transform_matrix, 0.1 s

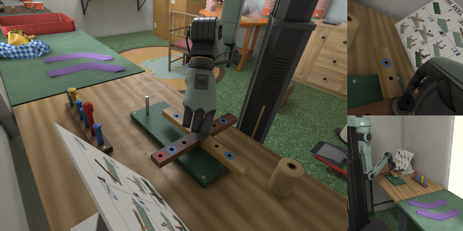R 77 437 89, 3 -1 -100, -23 97 -2, 18, tips 22 31 129, 24 82 131, 8 53 84, -14 50 75. Base. Camera 24 869 448, 23 -77 -59, -94 -32 5
matrix: -0.973 -0.229 0.034 0.077 -0.230 0.973 -0.008 0.437 -0.032 -0.016 -0.999 0.089; gripper: 0.018; thumb: 0.022 0.031 0.129; index: 0.024 0.082 0.131; middle: 0.008 0.053 0.084; ring: -0.014 0.050 0.075
base: 0.000 0.000 0.000

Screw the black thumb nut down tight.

matrix: -0.973 -0.229 0.035 0.077 -0.229 0.973 -0.008 0.437 -0.033 -0.016 -0.999 0.090; gripper: 0.014; thumb: 0.007 0.034 0.129; index: 0.038 0.078 0.131
